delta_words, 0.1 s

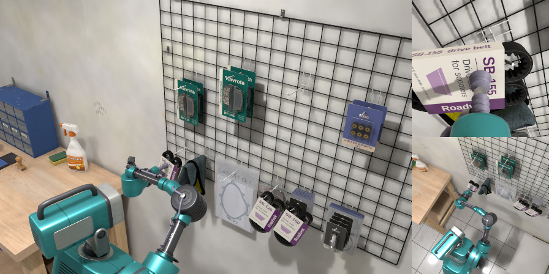R -151 830 1250, 59 5 81, 19 -98 -7, 0. Camera 2042, 0 49 87, 100 0 0

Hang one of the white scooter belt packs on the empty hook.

R right 16 down 4 away 21 tipaway 0
